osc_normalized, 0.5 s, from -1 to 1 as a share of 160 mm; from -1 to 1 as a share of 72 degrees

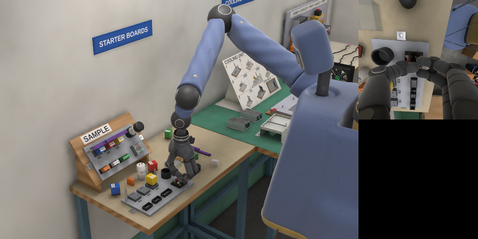R 523 132 43, 0 0 -100, -100 7 0, 0, tips 0 -10 158, 15 6 160, -15 6 160. Camera -343 1392 1069, 51 -74 -45, -83 -56 -1

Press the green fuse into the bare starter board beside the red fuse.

[-0.001, -0.002, -0.047, 0.000, 0.000, 0.000, 1.00, 0.000, -0.010, 0.010, 0.000, 0.002, 0.008, 0.000, 0.012, 0.008]
